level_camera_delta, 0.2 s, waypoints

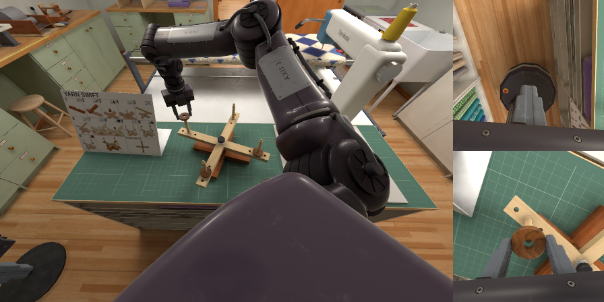R -186 445 517, 0 100 0, 90 0 44, 46. L -418 393 -19, 0 100 0, 27 0 96, 0. Base. Head -44 54. Camera 656, 0 81 58, 100 0 0

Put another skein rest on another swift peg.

R501509500500500500490 L500500500500500500500 B500500500
